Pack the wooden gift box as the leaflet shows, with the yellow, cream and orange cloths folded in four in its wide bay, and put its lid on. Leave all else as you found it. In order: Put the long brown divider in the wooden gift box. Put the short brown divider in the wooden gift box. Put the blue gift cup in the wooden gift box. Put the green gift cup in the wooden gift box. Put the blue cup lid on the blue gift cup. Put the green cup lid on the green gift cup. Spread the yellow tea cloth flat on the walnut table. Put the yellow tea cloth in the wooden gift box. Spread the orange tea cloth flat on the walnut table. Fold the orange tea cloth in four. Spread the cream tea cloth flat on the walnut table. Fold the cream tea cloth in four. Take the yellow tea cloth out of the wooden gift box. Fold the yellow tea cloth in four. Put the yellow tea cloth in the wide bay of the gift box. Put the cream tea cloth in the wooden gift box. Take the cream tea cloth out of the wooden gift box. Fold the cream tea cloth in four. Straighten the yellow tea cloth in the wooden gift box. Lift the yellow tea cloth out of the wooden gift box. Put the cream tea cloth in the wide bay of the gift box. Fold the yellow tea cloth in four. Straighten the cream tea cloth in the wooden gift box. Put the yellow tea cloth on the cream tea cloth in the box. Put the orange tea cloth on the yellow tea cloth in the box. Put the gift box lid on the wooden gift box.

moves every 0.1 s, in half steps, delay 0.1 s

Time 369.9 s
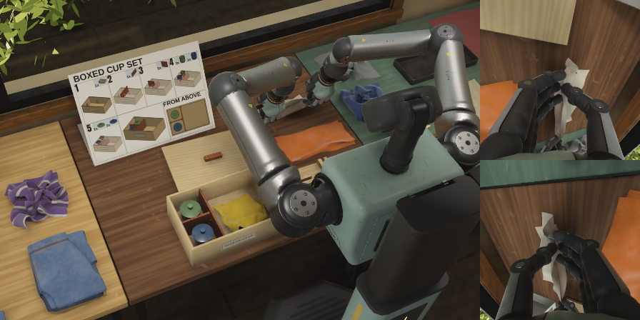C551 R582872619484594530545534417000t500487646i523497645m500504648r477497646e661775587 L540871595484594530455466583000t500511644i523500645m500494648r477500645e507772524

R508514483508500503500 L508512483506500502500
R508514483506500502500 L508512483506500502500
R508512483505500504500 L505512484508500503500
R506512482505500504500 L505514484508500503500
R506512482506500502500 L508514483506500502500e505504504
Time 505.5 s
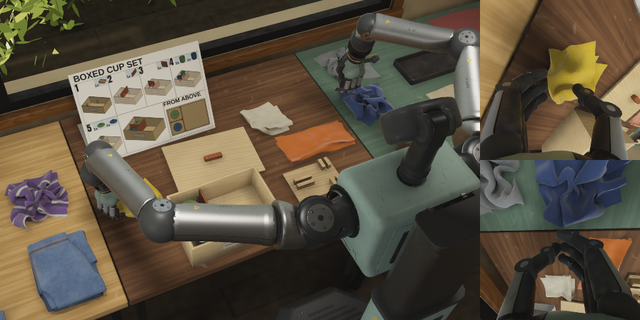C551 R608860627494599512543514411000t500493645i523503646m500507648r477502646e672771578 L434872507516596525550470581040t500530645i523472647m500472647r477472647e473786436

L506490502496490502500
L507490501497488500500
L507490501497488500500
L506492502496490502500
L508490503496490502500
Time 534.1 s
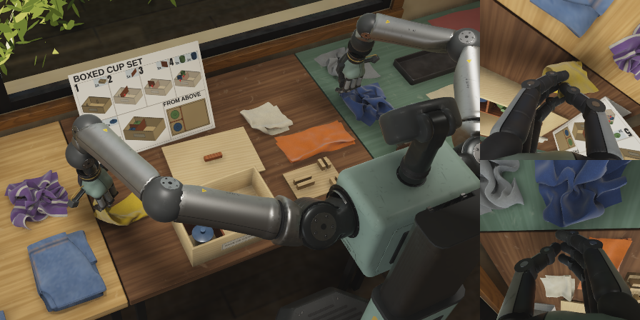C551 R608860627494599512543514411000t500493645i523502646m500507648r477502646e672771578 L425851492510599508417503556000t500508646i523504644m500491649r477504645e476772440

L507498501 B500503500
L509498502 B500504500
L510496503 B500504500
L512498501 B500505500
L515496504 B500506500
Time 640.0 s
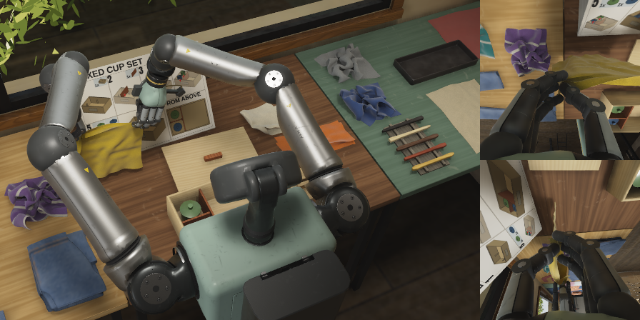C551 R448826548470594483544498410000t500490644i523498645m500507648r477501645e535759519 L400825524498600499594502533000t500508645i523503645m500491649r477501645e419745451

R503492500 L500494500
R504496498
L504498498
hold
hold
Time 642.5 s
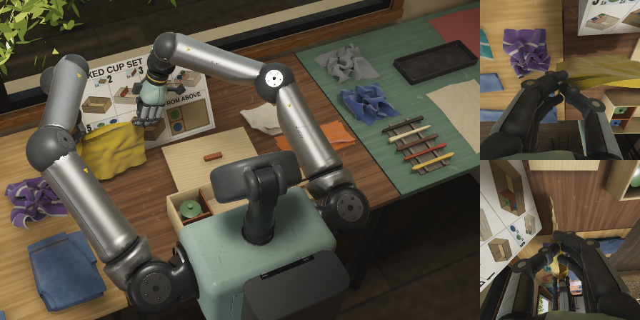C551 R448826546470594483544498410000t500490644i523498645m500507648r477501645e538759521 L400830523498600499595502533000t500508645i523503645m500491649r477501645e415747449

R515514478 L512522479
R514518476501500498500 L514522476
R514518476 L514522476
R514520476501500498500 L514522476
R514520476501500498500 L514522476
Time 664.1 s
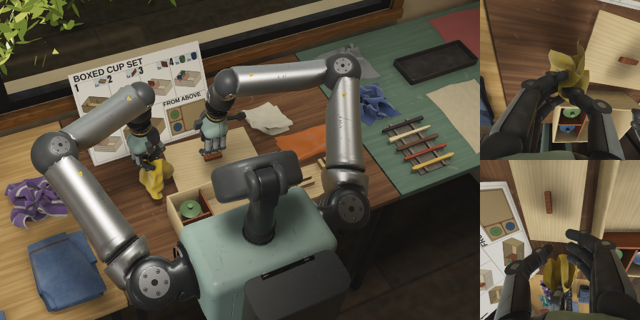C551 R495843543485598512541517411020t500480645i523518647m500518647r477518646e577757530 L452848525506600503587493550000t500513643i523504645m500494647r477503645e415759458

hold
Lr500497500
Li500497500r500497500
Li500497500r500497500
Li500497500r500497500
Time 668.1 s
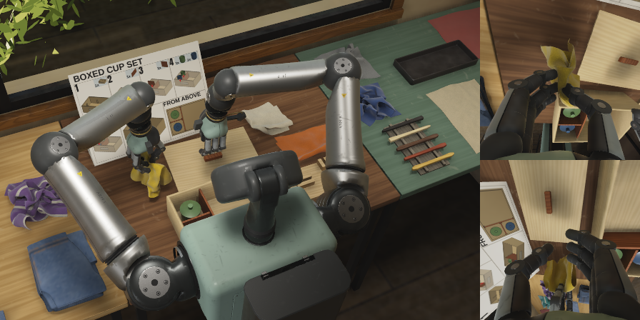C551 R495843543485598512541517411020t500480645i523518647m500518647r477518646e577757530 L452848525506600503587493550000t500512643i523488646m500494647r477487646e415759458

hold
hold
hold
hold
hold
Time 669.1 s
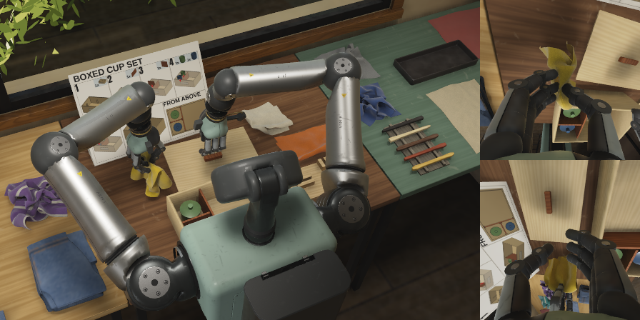C551 R495843543485598512541517411020t500480645i523518647m500518647r477518646e577757530 L452848525506600503587493550000t500512643i523488646m500494647r477487646e415759458

hold
hold
hold
hold
hold
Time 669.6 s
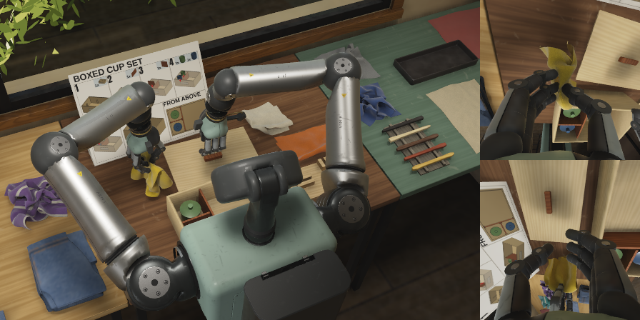C551 R495843543485598512541517411020t500480645i523518647m500518647r477518646e577757530 L452848525506600503587493550000t500512643i523488646m500494647r477487646e415759458

hold
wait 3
Li500504499r500503500
Li500507497r500507497
hold
Li500506497r500507497
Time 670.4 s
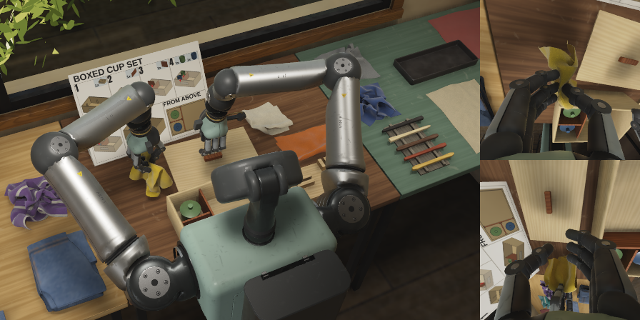C551 R495843543485598512541517411020t500480645i523518647m500518647r477518646e577757530 L452848525506600503587493550000t500512643i523493644m500494647r477493644e415759458

Li500506497r500506497
Li500506497r500506497
Li500505497r500505497
hold
hold
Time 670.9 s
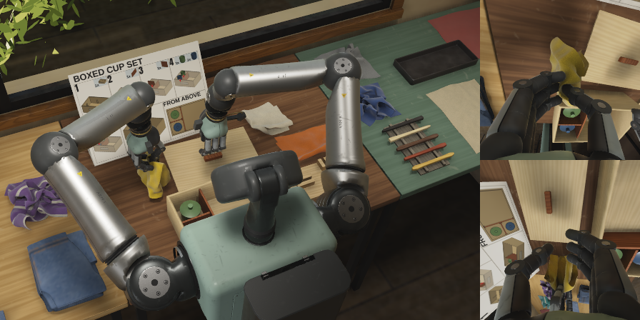C551 R495843543485598512541517411020t500480645i523518647m500518647r477518646e577757530 L452848525506600503587493550000t500512643i523500640m500494647r477499641e415759458

Li500501500
hold
hold
hold
hold
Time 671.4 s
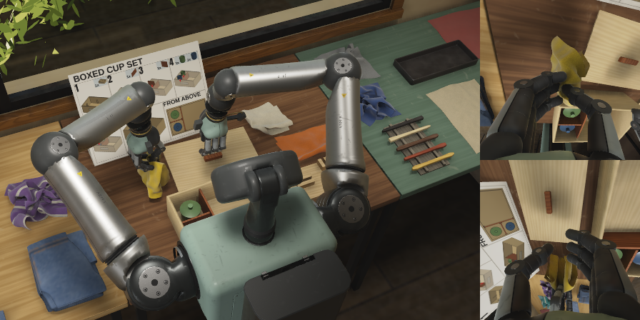C551 R495843543485598512541517411020t500480645i523518647m500518647r477518646e577757530 L452848525506600503587493550000t500512643i523501640m500494647r477500641e415759458

hold
hold
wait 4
L498500496501500498500
L495504493502500497500
L489510491504502495500
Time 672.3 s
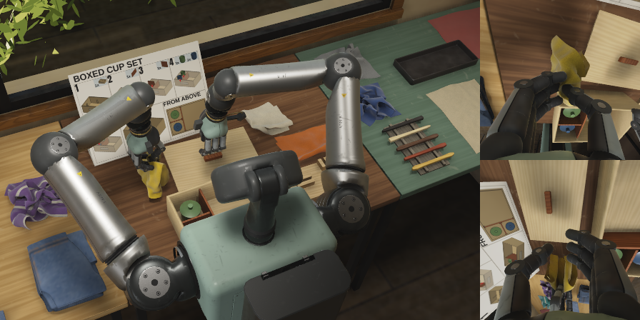C551 R495843543485598512541517411020t500480645i523518647m500518647r477518646e577757530 L452848525507600504586492550000t500512643i523501640m500494647r477500641e413760457

L485512490505502494500
L483516489505502491500
L479520488506504489500
L476520486506504489500e469516471
L476520486506502489500
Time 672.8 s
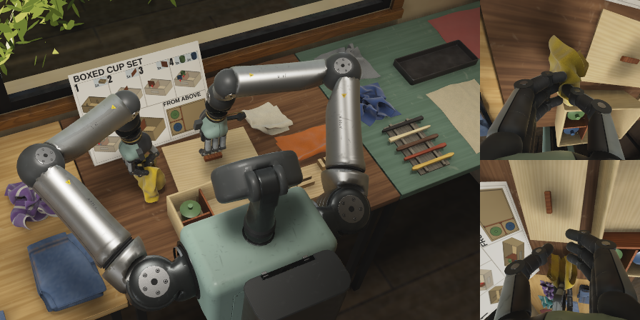C551 R495843543485598512541517411020t500480645i523518647m500518647r477518646e577757530 L447853523515599508587483547000t500512643i523501640m500494647r477500641e405765450

L474516485505500491500
L472516483505500491500
L470516484505500494500
L468518482505500494500
L471518482503500492500
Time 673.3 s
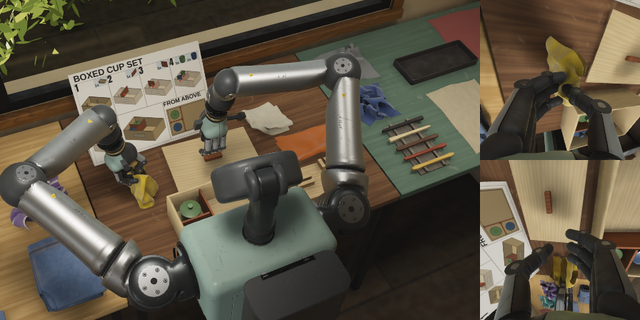C551 R494843542485598512541517411020t500480645i523518647m500518647r477518646e577757530 L440858519523597512585474545000t500512643i523501640m500494647r477500641e397770441

L471518482503500492500
L471518485505500494500
L471520485505500494500
L474522485503500492500
L474522485503500492500
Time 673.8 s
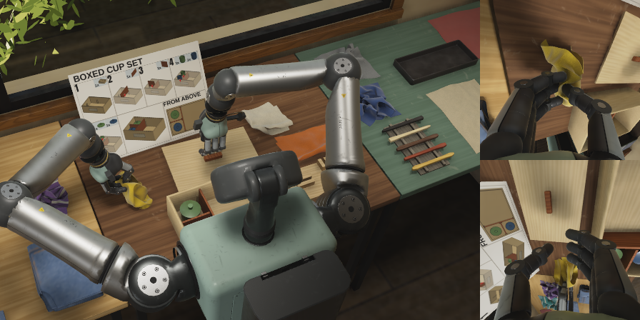C551 R494843542485598512541517411020t500480645i523518647m500518647r477518646e577757530 L431864515530594516583467544000t500512643i523501640m500494647r477500641e391776432

L474524485505500494500
L476524486505500494500
L474524485503500492500
L474524485503500492500
L474524487505500494500
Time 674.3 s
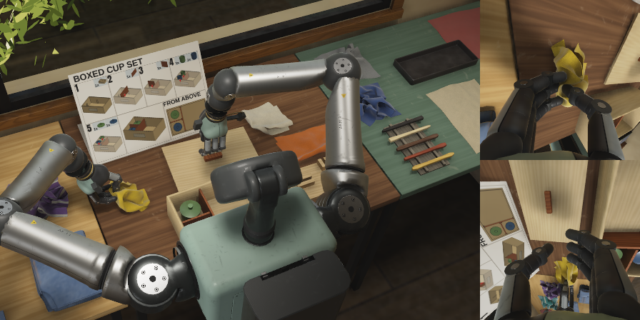C551 R494843542485598512541517411020t500480645i523518647m500518647r477518646e577757530 L424871511536591519581459543000t500512643i523501640m500494647r477500641e388781425

L477524487505500494500
L477522487504500495500
L480518490502500497500
L485514490
L487510490501500498500
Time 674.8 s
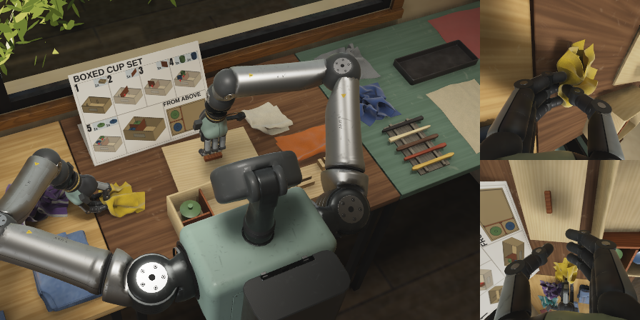C551 R494843542485598512541517411020t500480645i523518647m500518647r477518646e577757530 L418877509541589522579454541000t500512643i523501640m500494647r477500641e386785421

L491506493
L494504495
hold
hold
hold
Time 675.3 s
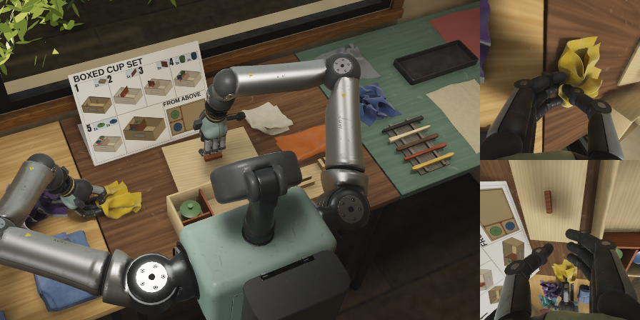C551 R494843542485598512541517411020t500480645i523518647m500518647r477518646e577757530 L415879507541588522578453541000t500512643i523501640m500494647r477500641e386786420

hold
hold
L503496500
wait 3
Lt500506502i500484506m500489499r500482507
L503498500t500511503i500480506m500483499r500475507
Lt500513503m500481499r500479506
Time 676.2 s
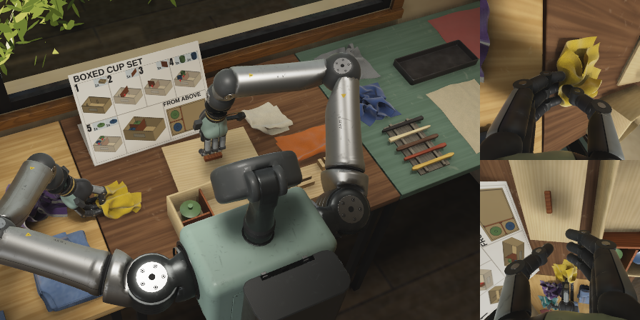C551 R494843542485598512541517411020t500480645i523518647m500518647r477518646e577757530 L416879507541588522578453541009t500515644i523490645m500488646r477488646e386786420

Lt500507501m500491500r500492501
Lt500502500m500499501r500500499
Lm500503501
Lt500499500r500502500
Lr500501500
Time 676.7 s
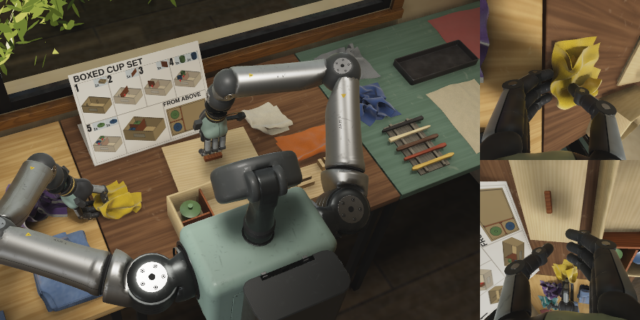C551 R494843542485598512541517411020t500480645i523518647m500518647r477518646e577757530 L416879507541588522578453541023t500521645i523481646m500481647r477481647e386786420

hold
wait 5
L498486496499500502500
L492472494498500503500
L488460493497500508500
L486454492495498509500
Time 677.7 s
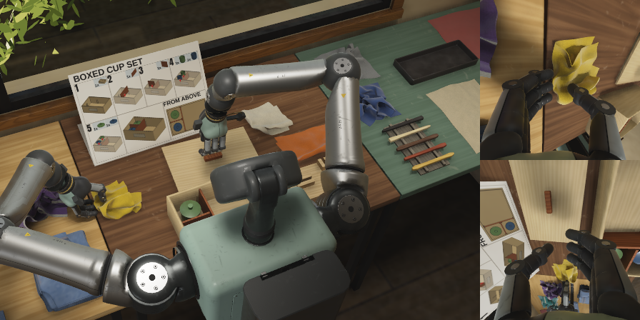C551 R494843542485598512541517411020t500480645i523518647m500518647r477518646e577757530 L414875507540589521579455542022t500521645i523481646m500481647r477481647e386785419

L491454495494490508500e504470501
L497462500491484508500
L505474504491480508500
L508482509492474507500
L510484510492472507500
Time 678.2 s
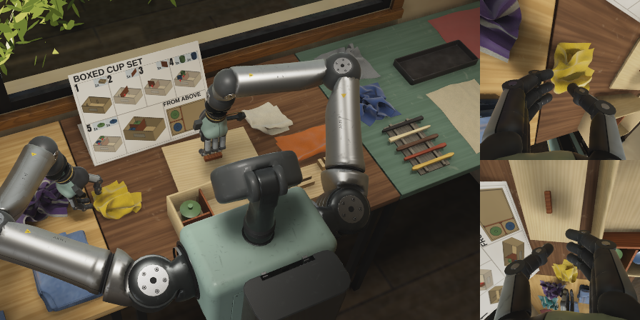C551 R494843542485598512541517411020t500480645i523518647m500518647r477518646e577757530 L412866507529594520574465558022t500521645i523481646m500481647r477481647e387778420

L513484510491474508500
L511482511491474508500
L511484511492474507500
L511486509492472507500
L511484509491472508500
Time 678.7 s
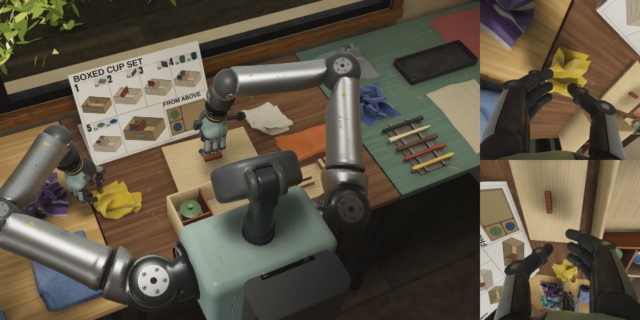C551 R494843542485598512541517411020t500480645i523518647m500518647r477518646e577757530 L414862510517597518558475577022t500521645i523481646m500481647r477481647e389775425

L511484509491474508500
L511484511492474507500
L511486511492472507500
L511488511492472507500
L513492513493472505500e522486540
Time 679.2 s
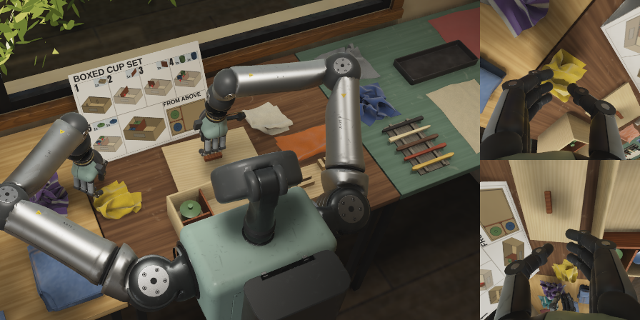C551 R494843542485598512541517411020t500480645i523518647m500518647r477518646e577757530 L417858513506599514537485592022t500521645i523481646m500481647r477481647e393771434

L516498512493472502500
L517502514494472501500
L519506515493472499500
L518504516493472499500
L519504515494472501500e523494536
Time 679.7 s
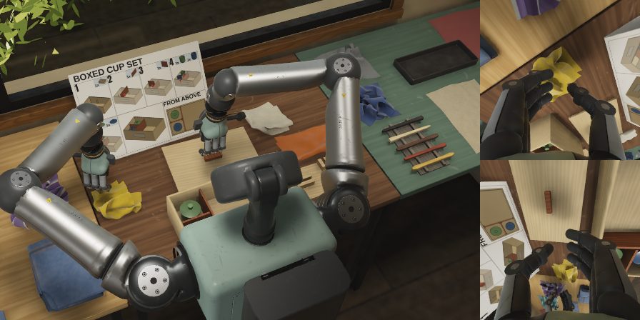C551 R494843542485598512541517411020t500480645i523518647m500518647r477518646e577757530 L421859518503600508511492599022t500521645i523481646m500481647r477481647e398770443

L517504514494472501500e525486533
L516504515496472499500e526492535
L518504516496472499500
L519504515493472499500
L519506515493472499500e528498535
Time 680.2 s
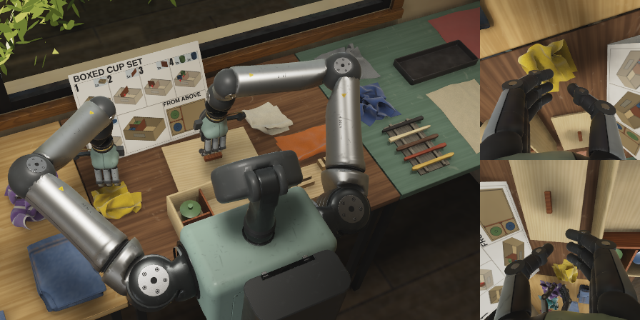C551 R494843542485598512541517411020t500480645i523518647m500518647r477518646e577757530 L425861522501600503484497599022t500521645i523481646m500481647r477481647e404769451

L516504515494472501500e529492531
L514502514497474500500e526494528
L514502511496478499500e520506526
L509502507496482499500e515510522
L508504506497486500500
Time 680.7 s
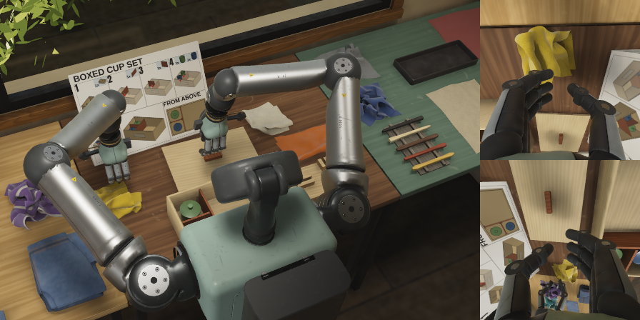C551 R495843543485598512541517411020t500480645i523518647m500518647r477518646e577757530 L429862526501600498462502593022t500521645i523481646m500481647r477481647e410768458

L508500503499490502500
L506500502500492500500
hold
hold
hold
hold
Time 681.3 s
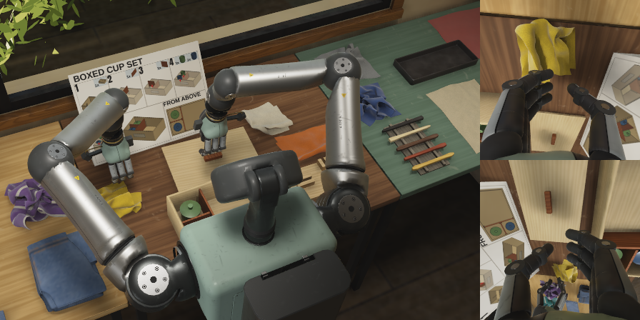C551 R495843543485598512541517411020t500480645i523518647m500518647r477518646e577757530 L430863527501600498457502590022t500521645i523481646m500481647r477481647e411769459

hold
L500498497
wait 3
L501504498t500503500i500496500m500497500r500497500
L502508497498498499500m500496500r500496500
L502514497t500503500
L503520500500498500500
L504526498499498502500
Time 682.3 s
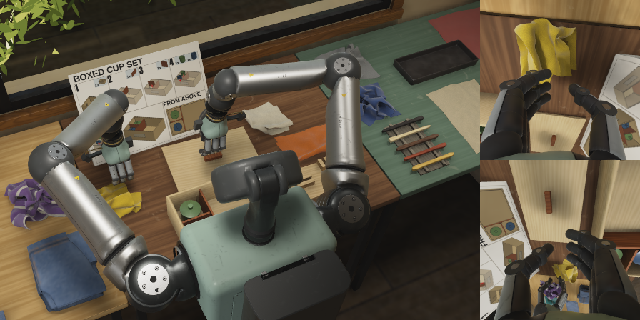C551 R494843543485598512541517411020t500480645i523518647m500518647r477518646e577757530 L430866527502600497456503590028t500524645i523477646m500477647r477477647e411771460

L504528498499496502500
L504532498
L503532500501498498500
L503532500501498498500
L501530498500498500500
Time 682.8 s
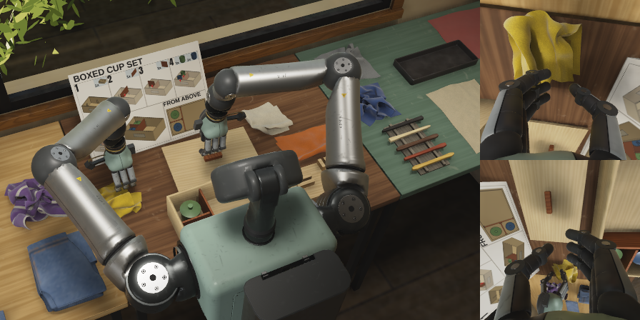C551 R495843543485598512541517411020t500480645i523518647m500518647r477518646e577757530 L431874527502600497454504588029t500524645i523477646m500477647r477477647e411776462

L502528497
L502524497500498500500
L501518498
L501516498
L501512498
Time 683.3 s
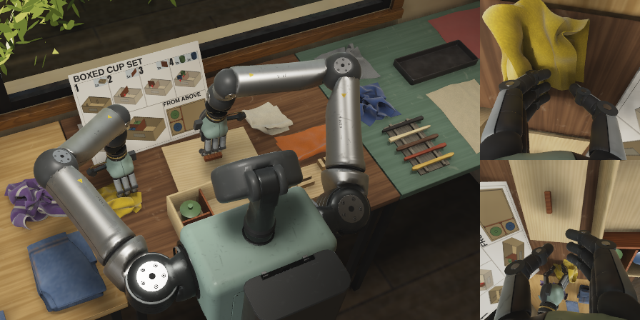C551 R494843543485598512541517411020t500480645i523518647m500518647r477518646e577757530 L431881527502600496452504588029t500524645i523477646m500477647r477477647e411781463

L500506497
L500506497t500501500
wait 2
Lt500499500i500501500m500502500r500502500
Lt500495500i500504500m500505500r500505500
hold
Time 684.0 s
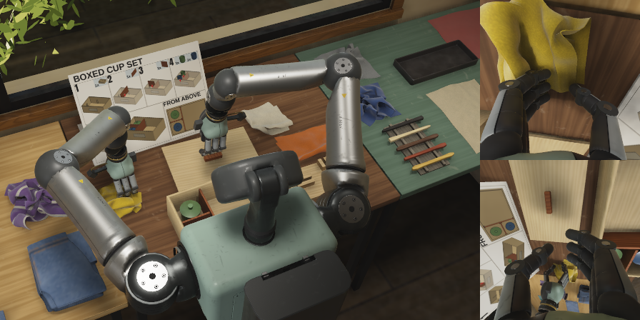C551 R495843542485598512541517411020t500480645i523518647m500518647r477518646e577757530 L431882527502600496452504588029t500524645i523477646m500477646r477478647e411781463

Lr500505500
Lt500496500i500504500m500504500r500505500
Lt500496500m500504500r500505500
Lt500496500i500504500r500505500
Lt500496501m500504501r500505500
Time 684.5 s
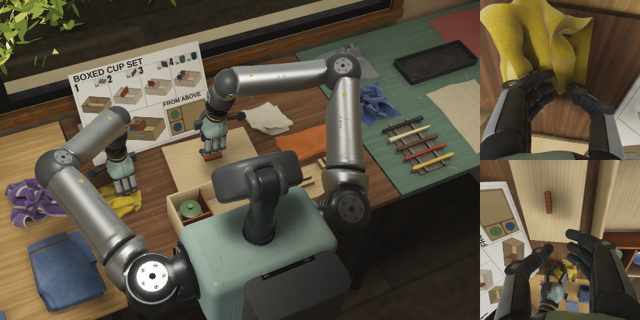C551 R495843542485598512541517411020t500480645i523518647m500518647r477518646e577757530 L431882527502600496452504588017t500518645i523482646m500483646r477485647e411781463

Lt500496501i500503501r500505500
Lt500496501i500503501m500504501r500505500
Lt500495500i500504501m500505500r500505500
Lt500494500i500505500m500505500r500505500
Lt500494500i500505500m500505500r500505500
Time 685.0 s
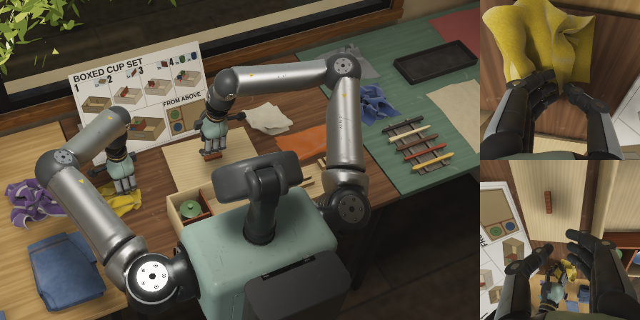C551 R495843542485598512541517411020t500480645i523518647m500518647r477518646e577757530 L431882527502600496452504588006t500512645i523486647m500488647r477492647e411781464

Lt500494500i500505500m500505500r500506500
Lt500494500i500504500m500505500r500506500
Lt500494499i500504500m500499500
Lt500498499i500505500m500500499
hold
